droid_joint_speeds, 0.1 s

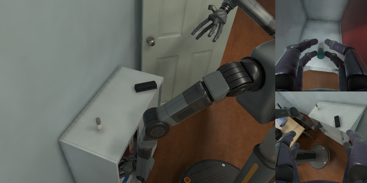R joints 55 40 -37 111 112 -87 79, 553 7 1245, -22 76 -62, 92 -5 -40, 151, tips 22 -87 176, 22 87 176, -22 87 176, -22 -87 176. L joints 22 54 -118 55 -26 -48 -87, 330 663 543, 50 59 -64, 76 -65 0, 19, tips 22 19 176, 22 -19 176, -22 -21 176, -22 20 176. Torso joints 744. Camera -397 800 1883, 68 -27 -68, -37 -93 0

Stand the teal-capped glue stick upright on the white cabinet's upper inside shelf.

[0.00, 0.00, 0.00, 0.00, 0.00, 0.00, 0.00, 0.00, 0.000, 0.000, 0.000, 0.000, 0.000, 0.000, 0.000, 0.000, 0.000, 0.000, 0.000, 0.000, 0.05, 0.18, 0.02, 0.29, -0.02, -0.10, -0.09, 0.87, 0.000, 0.000, 0.000, 0.000, 0.000, 0.000, 0.000, 0.000, 0.000, 0.000, 0.000, 0.000, 0.000]
